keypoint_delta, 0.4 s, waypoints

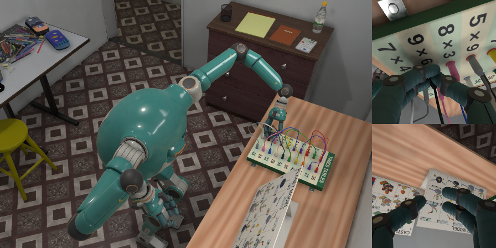R -42 1114 636, 51 86 -4, -1 4 100, 22, tips 0 -20 145, 12 19 146, -12 19 146. L 436 1379 1251, -24 83 -51, 69 -22 -69, 0, tips 0 5 143, 12 0 144, -12 -11 146. Base. Camera 2193, 0 72 69, 100 0 0

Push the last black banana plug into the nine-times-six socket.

R501500500501499496501500505t500500500i500500500m500499499 L500499501503498497497500503t500504500i500495500m500495500 B500500500
